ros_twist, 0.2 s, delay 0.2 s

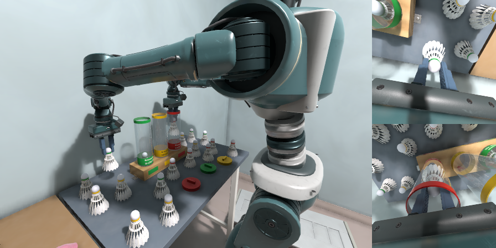R 525 -94 219, 2 0 -100, -4 100 0, 24. L 593 250 145, 0 1 -100, -1 100 1, 24. Base. Camera -77 565 461, 59 -76 -29, -79 -61 0

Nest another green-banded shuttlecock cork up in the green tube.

right_twist: {linear: {x: 0.001, y: -0.001, z: 0.035}, angular: {x: 0.00, y: -0.01, z: 0.00}}
right_gripper: {position: 0.039}
left_twist: {linear: {x: -0.026, y: -0.023, z: 0.163}, angular: {x: 0.00, y: 0.00, z: 0.00}}
left_gripper: {position: 0.020}
cmd_vel: {linear: {x: 0.000, y: 0.000}, angular: {z: 0.00}}
